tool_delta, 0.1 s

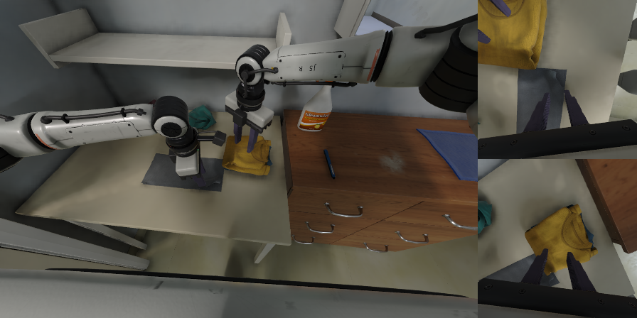R 18 394 379, -5 99 10, 75 10 -65, 45. L -122 445 279, 2 99 11, 15 10 -98, 34. Base. Head 3 52. Camera 1310, 0 78 62, 100 0 0

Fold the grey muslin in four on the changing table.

L497503509495499513497 E501500
